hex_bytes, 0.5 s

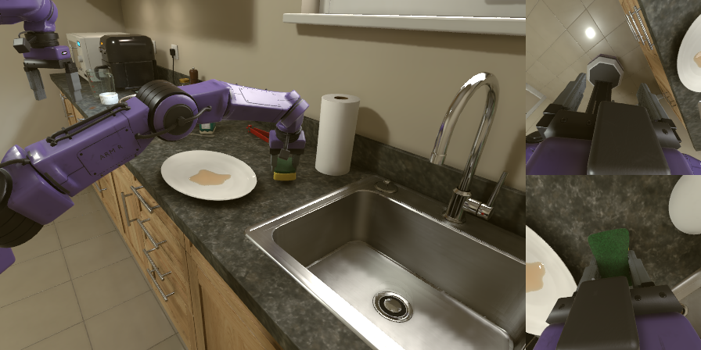R 69 412 867, -2 94 35, 100 0 4, 51. L -536 206 850, 0 100 0, 99 0 -14, 94. Camera 1364, 1 45 89, 100 -2 0

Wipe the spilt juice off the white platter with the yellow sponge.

7E162C7176D380EB18798800800800800800800000
